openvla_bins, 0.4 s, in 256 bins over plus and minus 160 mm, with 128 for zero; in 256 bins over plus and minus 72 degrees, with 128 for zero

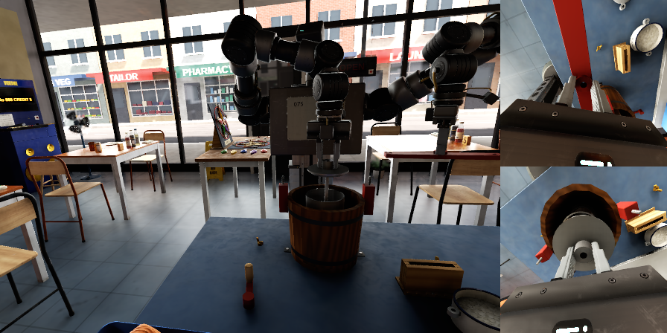R 221 -8 718, 5 96 26, 90 7 -43, 31. L 531 -48 702, 6 96 26, -64 23 -73, 29. Base. Camera 482, -5 -96 -26

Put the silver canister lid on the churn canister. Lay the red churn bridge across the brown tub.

127 154 139 128 128 128 0 128 128 128 128 128 128 1 128 128 128
